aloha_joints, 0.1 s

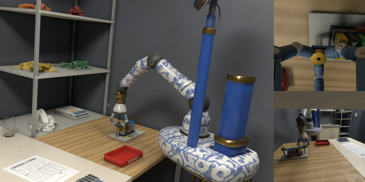R joints -23 51 -12 86 13 45 102, 574 137 92, 0 0 -100, -10 -99 0, 21, tips 0 -19 132, 15 10 132, -17 9 132. Torso joints 525. Base. Camera -920 1199 687, 77 -61 -19, -60 -79 10
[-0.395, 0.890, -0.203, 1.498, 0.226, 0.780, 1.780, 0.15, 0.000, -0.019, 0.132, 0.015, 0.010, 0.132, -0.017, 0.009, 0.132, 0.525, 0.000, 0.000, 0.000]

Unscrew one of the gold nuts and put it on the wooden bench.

[-0.308, 0.877, -0.076, 1.503, 0.094, 0.767, 1.336, 0.04, 0.000, -0.013, 0.129, 0.008, 0.004, 0.127, -0.009, 0.005, 0.127, 0.525, 0.000, 0.000, 0.000]
